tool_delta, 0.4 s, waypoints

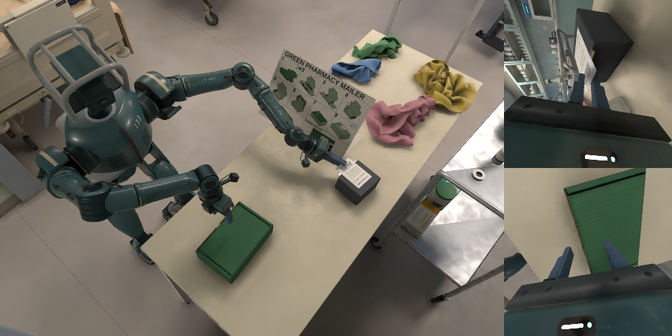R -98 1125 514, 17 98 -13, 77 -21 -61, 58. L 341 1169 749, 87 34 -35, -25 93 28, 14. Base. Camera 1248, 0 85 53, 100 0 0

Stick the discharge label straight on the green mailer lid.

L501501499500499500486 B500500500
